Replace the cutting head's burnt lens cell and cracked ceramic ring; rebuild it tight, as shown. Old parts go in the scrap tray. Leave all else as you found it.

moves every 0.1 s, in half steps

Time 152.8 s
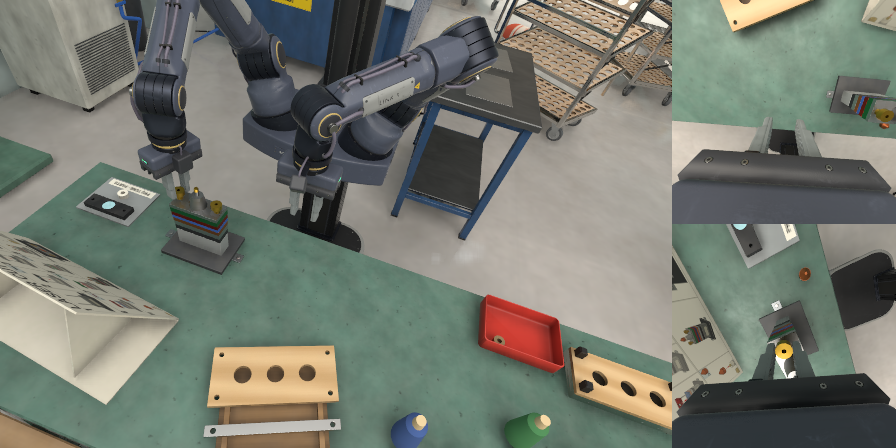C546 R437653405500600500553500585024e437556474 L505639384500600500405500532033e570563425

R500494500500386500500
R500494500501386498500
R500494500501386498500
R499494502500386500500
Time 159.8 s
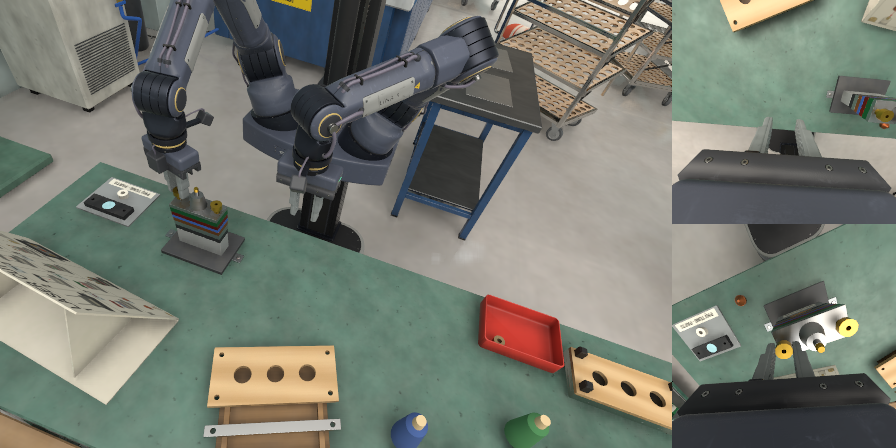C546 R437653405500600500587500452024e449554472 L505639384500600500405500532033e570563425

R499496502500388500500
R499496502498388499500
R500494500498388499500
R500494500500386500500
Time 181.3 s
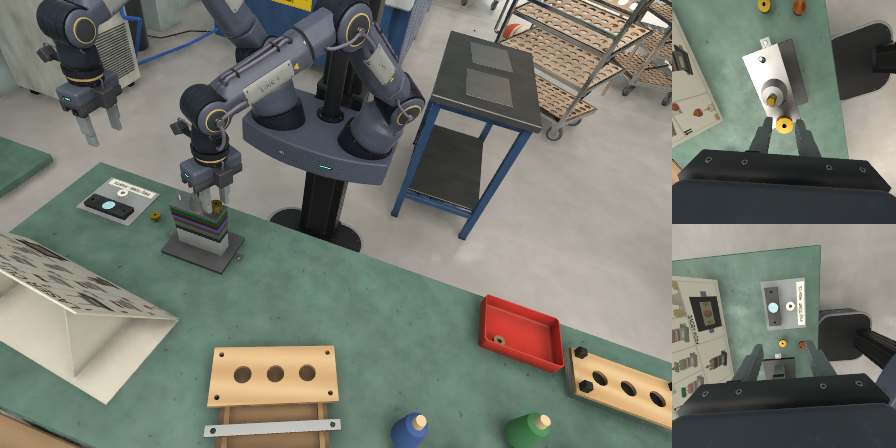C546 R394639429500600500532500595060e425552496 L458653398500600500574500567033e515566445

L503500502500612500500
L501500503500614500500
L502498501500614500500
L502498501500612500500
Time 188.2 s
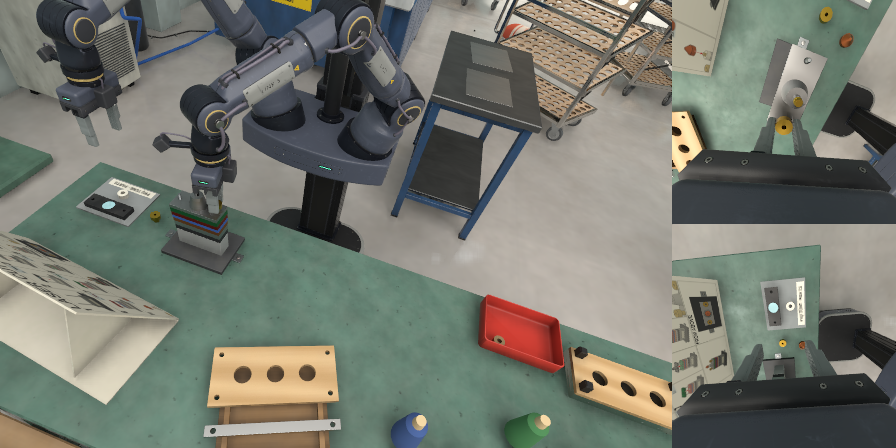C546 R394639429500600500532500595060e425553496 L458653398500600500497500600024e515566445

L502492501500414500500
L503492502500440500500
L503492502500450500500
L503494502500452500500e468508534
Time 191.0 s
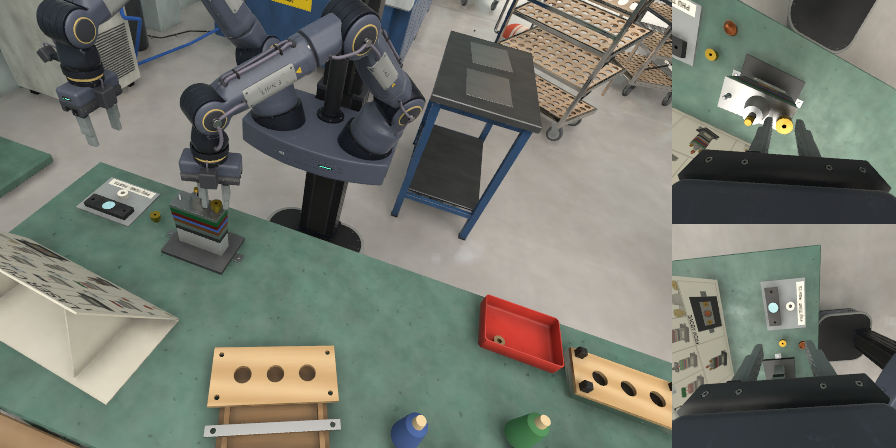C546 R394639429500600500532500595060e425553496 L458652398500600500600500492032e518566441

L503498502500610500500
L503500502500610500500
L502500501500614500500
L502500501502614501500
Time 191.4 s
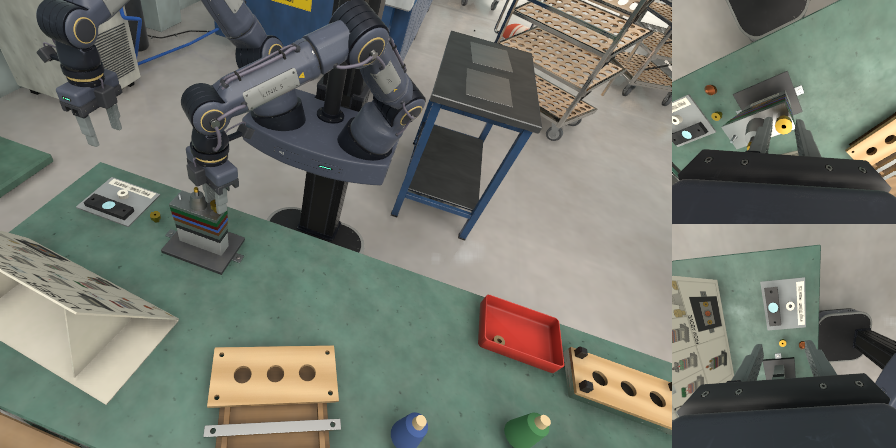C546 R394639429500600500532500595060e425553496 L458653398500600500562500422032e522567436

L502498501502610501500
L503498502500610500500
L503498502499612502500
L503500502500614500500
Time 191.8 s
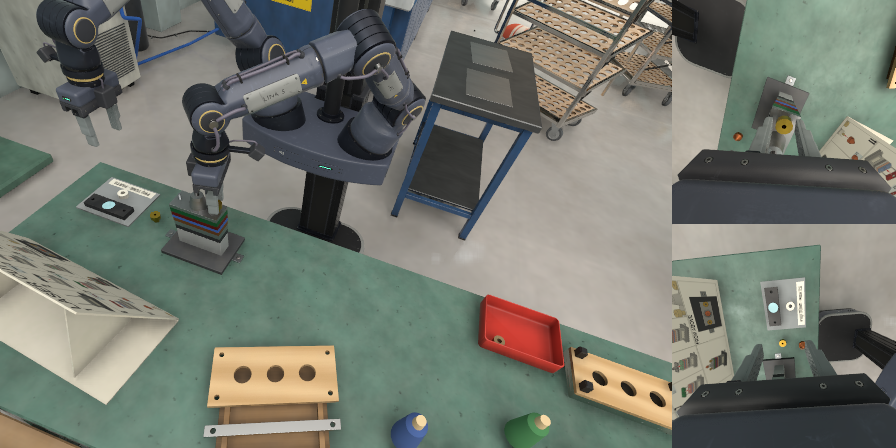C546 R394639429500600500532500595060e425553496 L458653398500600500486500401032e525569431

L502498501500612500500
L502500501500612500500
L502498501499614502500
L503500502500612500500
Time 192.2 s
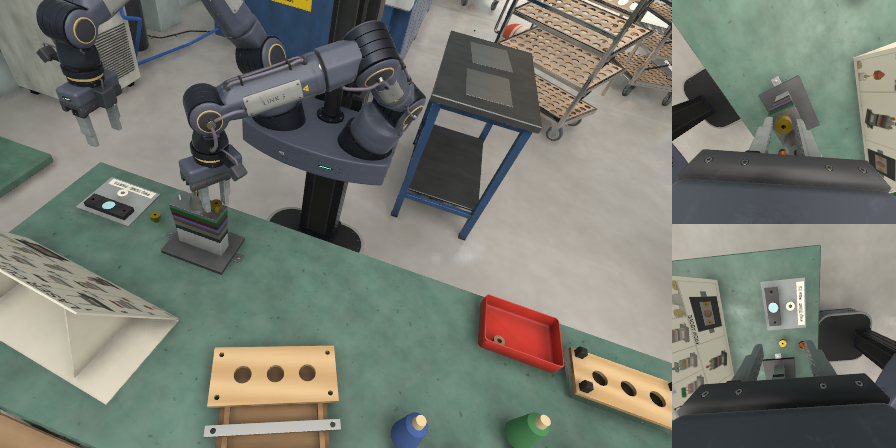C546 R394639429500600500532500595060e425553496 L458653398500600500417500444032e528572427

L503500502500610500500
L502500501500610500500
L502498501500614500500
L502498501500614500500
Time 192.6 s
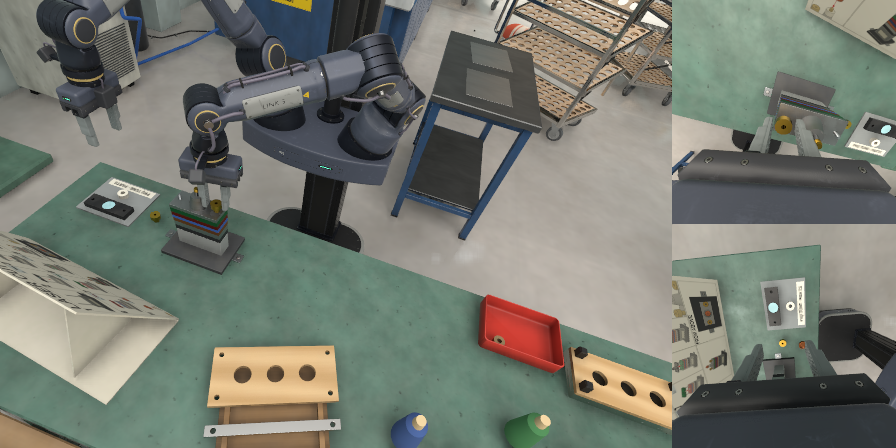C546 R394639429500600500532500595060e425553496 L458653398501600500403501522032e530575423

L503500502501612503500
L503500502502588501500
L504498500500544500500
L502498501
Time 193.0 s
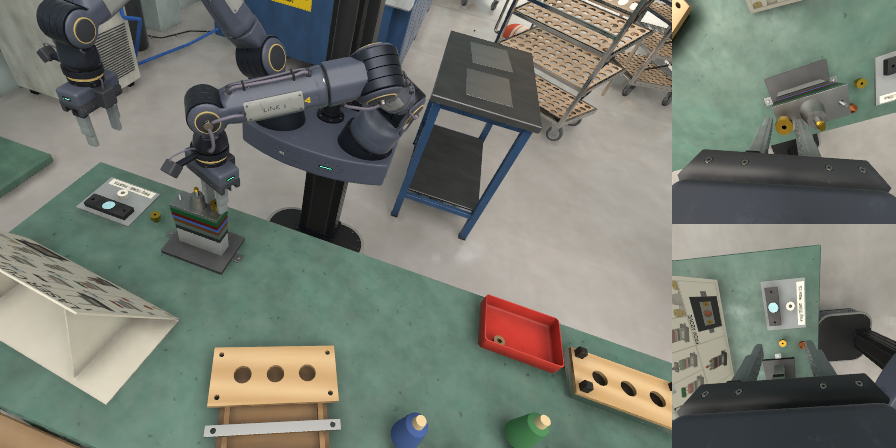C546 R394639429500600500532500595060e425553496 L458653398500600500425500566032e532578420

hold
hold
L502498501500500500468
hold
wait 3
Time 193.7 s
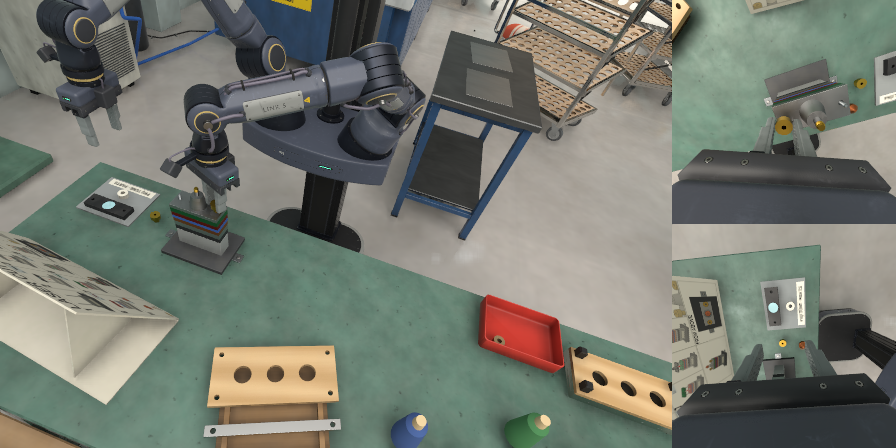C546 R394639429500600500532500595060e425553496 L458653398500600500425500566024e531578421

hold
L503498502500476500500
L503498502500432500500
L503498502500400500500
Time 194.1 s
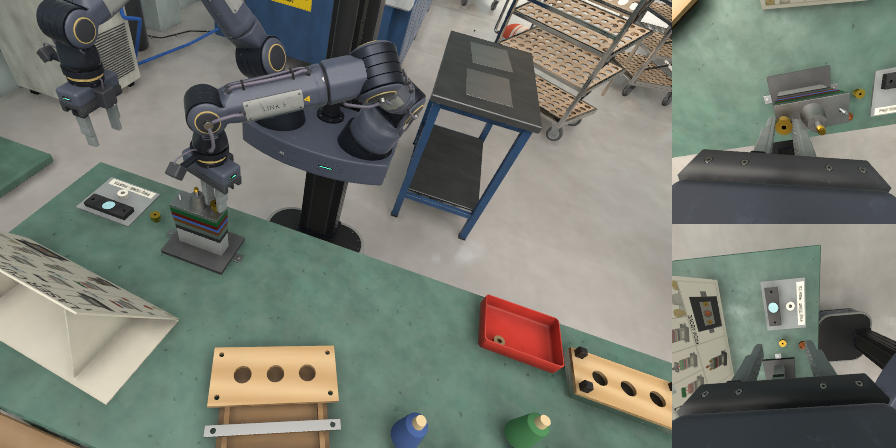C546 R394639429500600500532500595060e425553496 L458653398500600500412500548024e531577421

L503498502500390500500
L503498502500386500500
L502498501500386500500
L502496501500388500500
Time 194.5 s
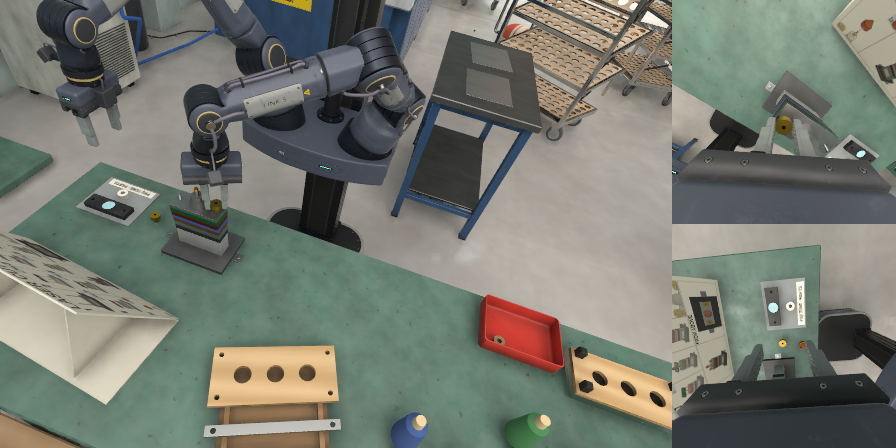C546 R394639429500600500532500595060e425553496 L458653398500600501408500460024e528573426

L502496501500388500500
L502496501498386499500
L502496501498388499500
L502496501500386500500
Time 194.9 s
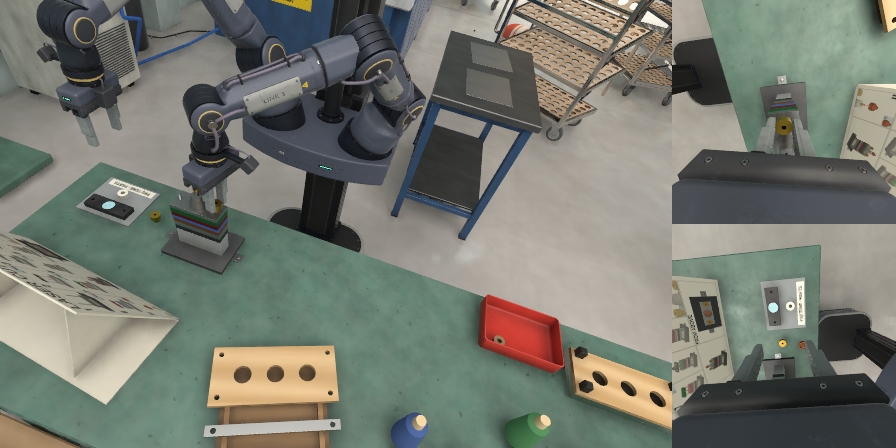C546 R394639429500600500532500595060e425553496 L458653398500600500459500409024e526570430

L502496501500390500500
L502496501500390500500
L502496501500386500500
L502496501500386500500
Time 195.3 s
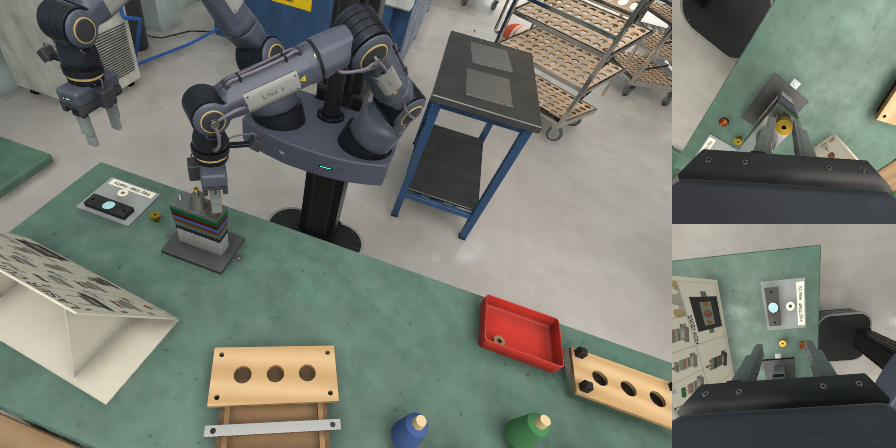C546 R394639429500600500532500595060e425553496 L458653398500600500537500407024e523568434

L502496501500386500500
L502496501500390500500
L502494501500386500500
L502494501500386500500
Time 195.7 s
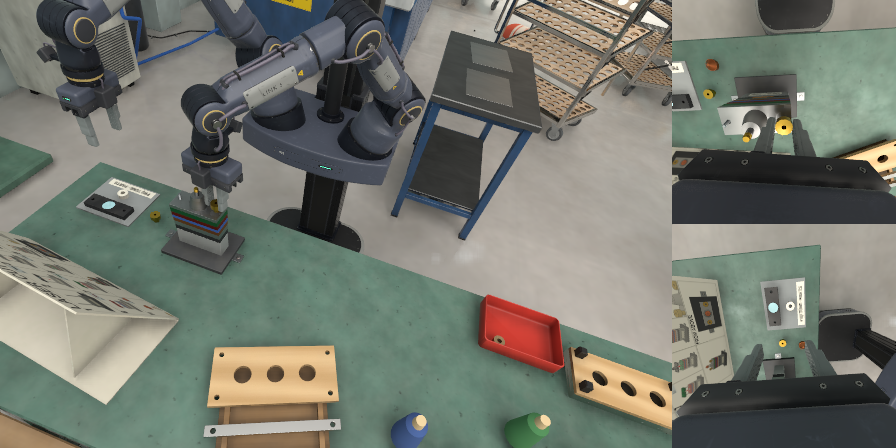C546 R394639429500600500532500595060e425553496 L458653398500600501594500465024e519567439

L502494501498388499500
L502494501498388499500
L502494501500386500500
L503494499500386500500
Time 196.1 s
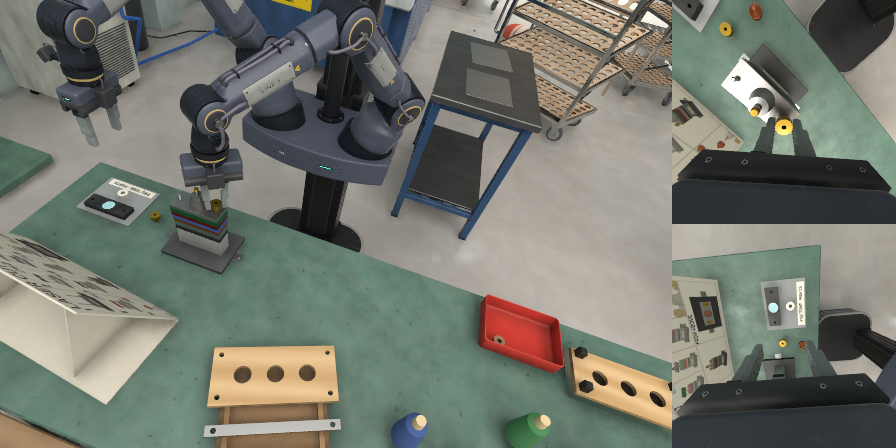C546 R394639429500600500532500595060e425553496 L458653398500600501589500545024e516566444

L503494499498388499500
L503494499498386499500
L503494499498386499500
L502494501500390500500
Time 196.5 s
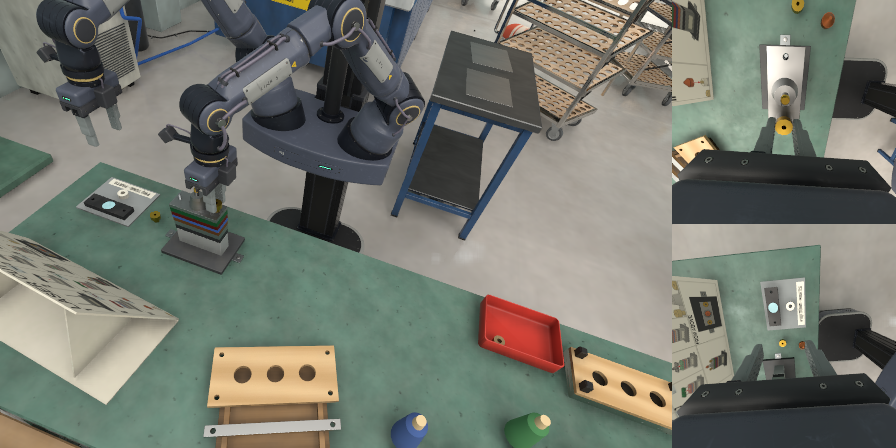C546 R394639429500600500532500595060e425553496 L458653398500600500528500596024e511566449

L503494502500386500500
L503492502498388499500
L503498502500388500500
L502500501500410500500
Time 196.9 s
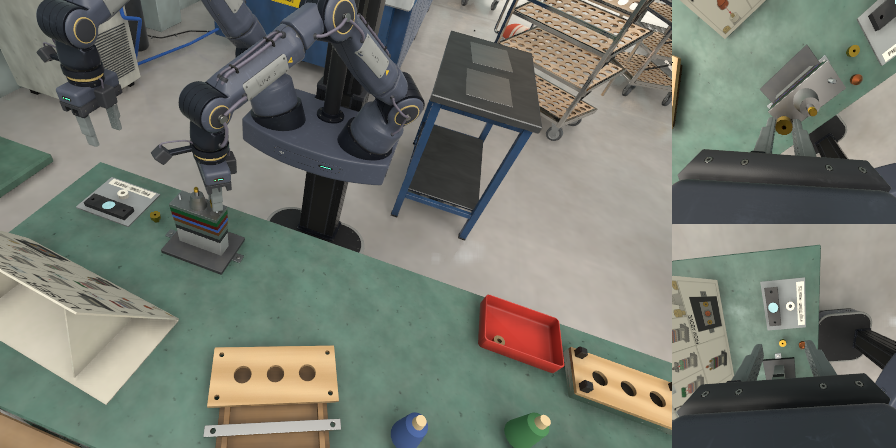C546 R394639429500600500532500595060e425553496 L458652398500600500448500586024e507567454

L504500500500456500500
hold
hold
L502498501500500500500
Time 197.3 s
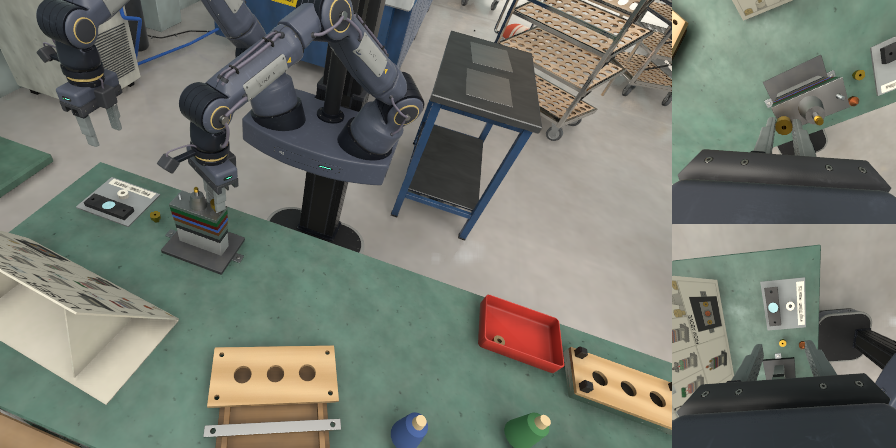C546 R394639429500600500532500595060e425553496 L458652398500600500433500574024e506568455

hold
hold
L503480502
L506464501500504500500
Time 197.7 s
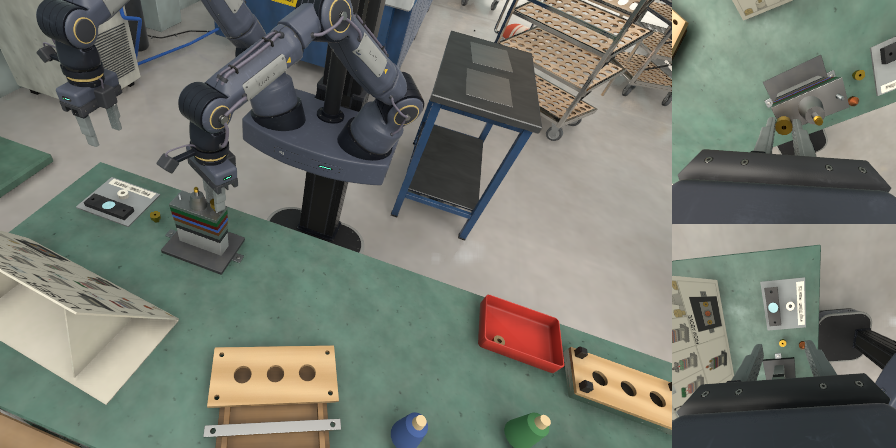C546 R394639429500600500532500595060e425553496 L458651398500600500433500574024e506568455

L521464496500526500500
L541482490500552500500
L563504482500576500500
L577522477500594500500
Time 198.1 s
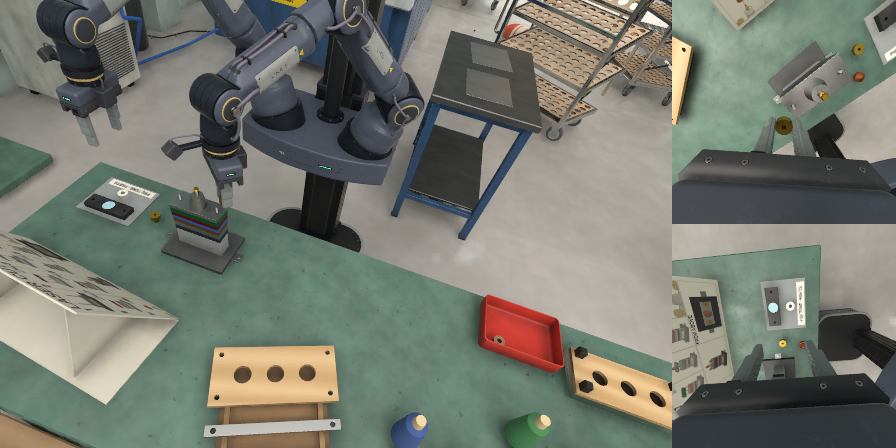C546 R394639429500600500532500595060e425553496 L465647396500600500461500592024e513563453

L582532477500602500500
L581536479500602500500
L579540478500602500500
L579544478500604500500
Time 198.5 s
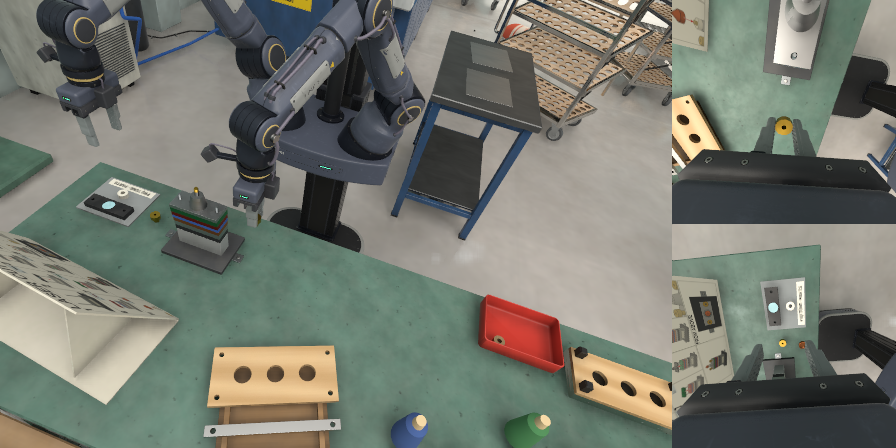C546 R394639429500600500532500595060e425553496 L482655391500600500533500594024e525559445

L579544478500604500500
L576546479500602500500
L574548479500602500500
L574552479500604500500
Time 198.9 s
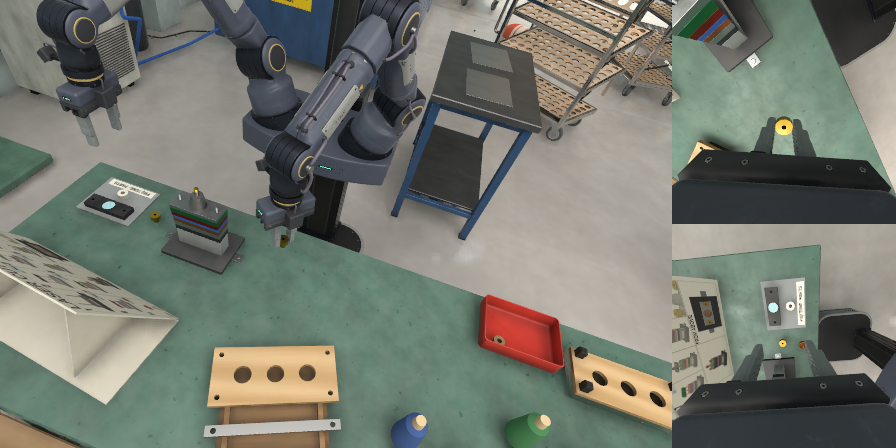C546 R394639429500600500532500595060e425553496 L498665386500600500589500546024e536559436

L571552480500604500500
L571554480500604500500
L565560481500602500500
L558562486500596500500
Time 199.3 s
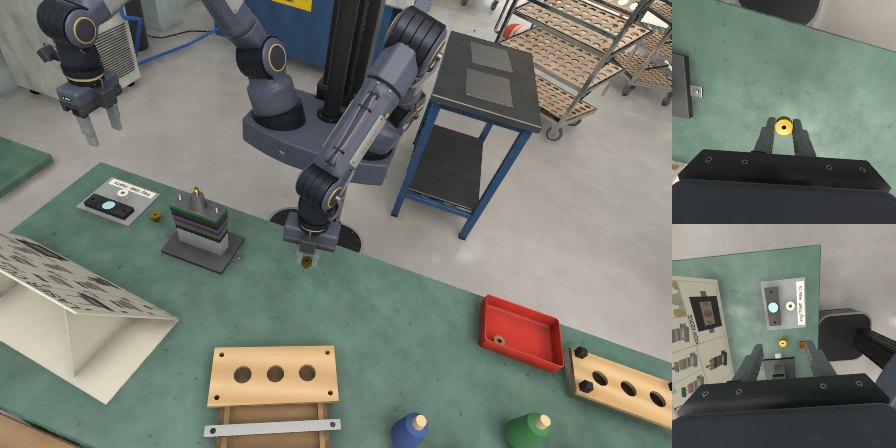C546 R394639429500600500532500595060e425553496 L512677381500600500596500473024e548564426

L538560491500574500500
L519554495500546500500
L507540500500520500500
L502524501
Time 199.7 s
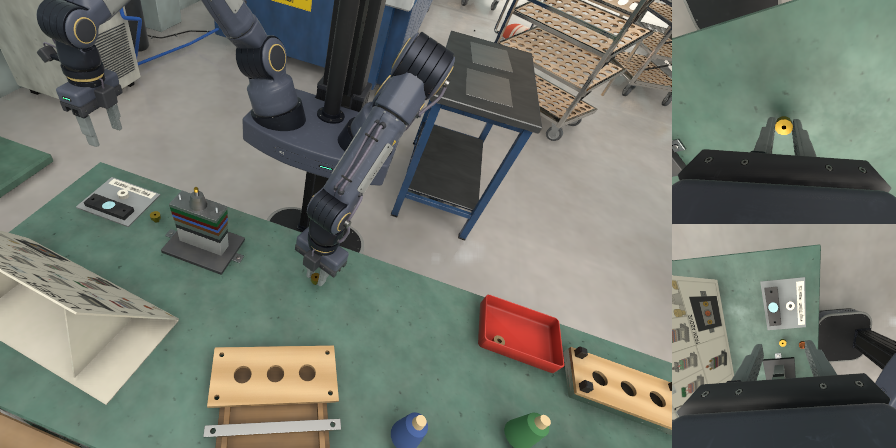C546 R394639429500600500532500595060e425553496 L517689380500600501579500439024e551571419

L501510503
hold
hold
L502500501500500500538
hold
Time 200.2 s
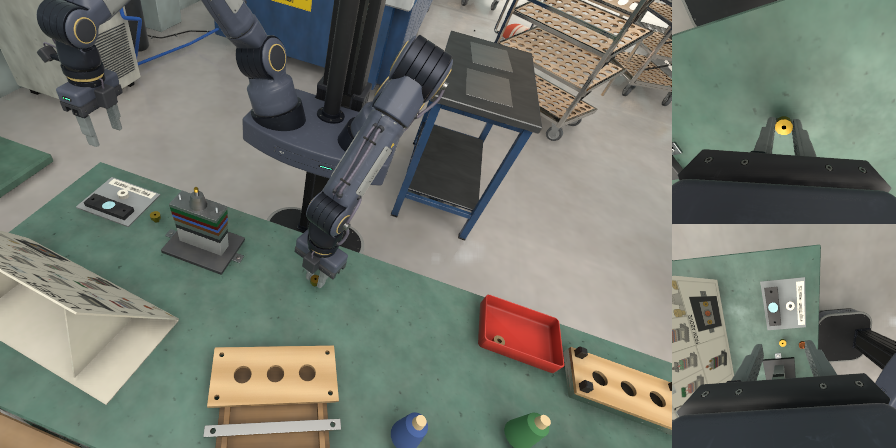C546 R394639429500600500532500595060e425553496 L517690380500600500579500439024e550572418

hold
hold
hold
hold
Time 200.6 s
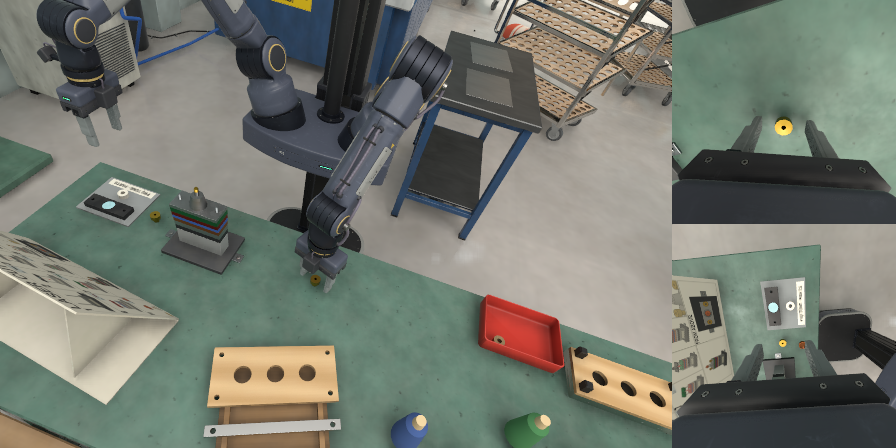C546 R394639429500600500532500595060e425553496 L517690380500600500579500439062e550572418

hold
L501500503
L501490503
L502472501
L491452504500508500500
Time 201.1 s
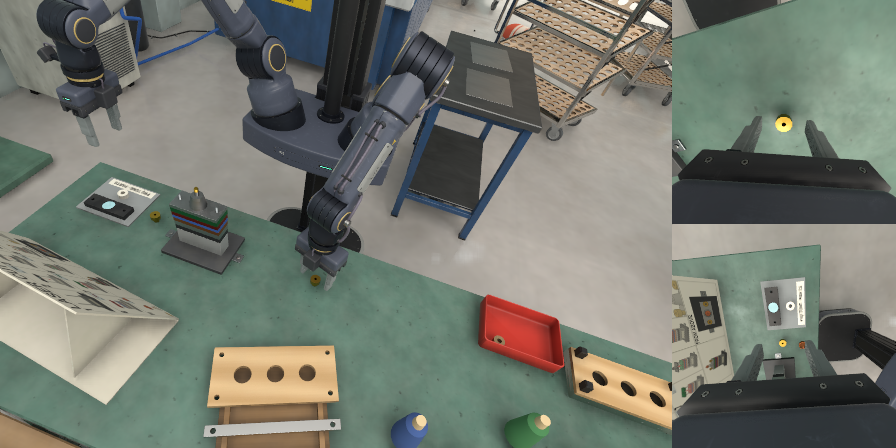C546 R394639429500600500532500595060e425553496 L517687380500600500579500439062e551570419

L475438510500522500500
L455432517500534500500
L438430521500538500500
L427432523500542500500
